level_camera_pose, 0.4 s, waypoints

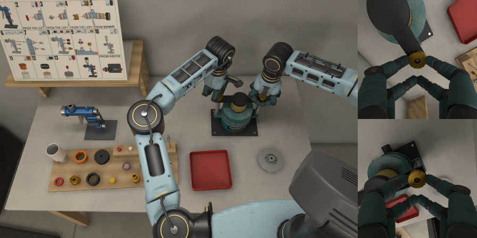R 260 831 540, 0 100 0, 91 -1 -41, 22, tips 19 -19 130, 19 19 130, -19 5 125, -19 -5 125. L 96 829 571, 0 100 0, -54 0 -84, 22, tips 19 19 130, 19 -19 131, -19 -5 126, -19 5 126. Base. Camera 1032, -4 87 49, 100 4 0
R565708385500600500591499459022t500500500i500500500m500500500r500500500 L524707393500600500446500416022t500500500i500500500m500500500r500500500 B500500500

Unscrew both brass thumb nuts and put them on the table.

R568708385501600500597499523007t500527487i500462477m500478485r500522485 L523707389500600500508500400007t500474488i500539477m500523485r500477485
